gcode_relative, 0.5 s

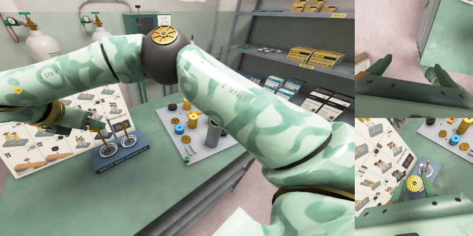R 562 2 177, 39 -45 -80, -76 -65 0, 43. L 409 407 232, 0 0 -100, 0 -100 0, 110. Base. Head -34 40. Camera 164 -47 456, 63 -43 -65, -56 -83 0

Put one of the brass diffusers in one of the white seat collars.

T1 G91 G1 X-0.3 Y0.7 Z-27.3 A0.0 B0.0 C0.0 S32.7
